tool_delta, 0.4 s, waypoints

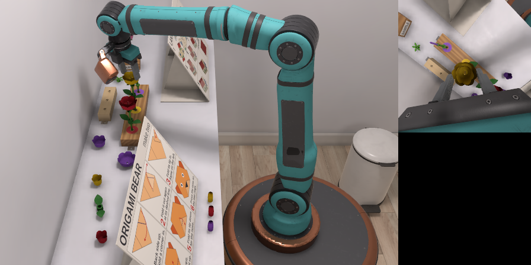R -237 847 1236, 11 98 14, 80 0 -60, 53. Base. Camera 1048, 0 67 74, 100 0 0

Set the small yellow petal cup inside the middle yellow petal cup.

R497502486 B500500500
